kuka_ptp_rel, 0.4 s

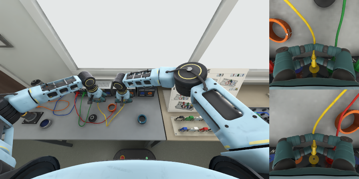R joints 89 -5 -115 70 96 -65 -17, 457 74 29, 3 0 -100, -2 100 0, 0, tips 19 -5 106, 19 6 106, -19 10 107, -19 -12 106. L joints 69 56 -87 101 75 -78 -46, 464 251 32, 0 0 -100, 5 100 0, 0, tips 19 5 107, 19 -6 106, -19 -12 106, -19 10 107. Torso joints 679. Base. Head 0 52. Camera 129 2 592, 61 0 -79, 0 -100 0

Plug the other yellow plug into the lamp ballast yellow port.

R: PTP_REL {A1 -1.76, A2 -1.12, A3 0.98, A4 -6.31, A5 0.64, A6 -0.65, A7 -5.28}
L: PTP_REL {A1 0.33, A2 -3.13, A3 0.55, A4 -5.57, A5 0.76, A6 -0.27, A7 -2.64}
SET_base({forward -0.2, left 0.0, turn_left 0.05})
